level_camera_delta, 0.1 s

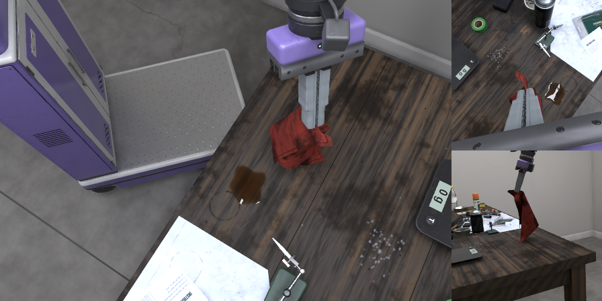R 102 490 261, 10 93 -37, -94 -4 -34, 3. Camera 1618, -5 92 39, 100 5 0

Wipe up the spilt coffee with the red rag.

R454493478499496502503
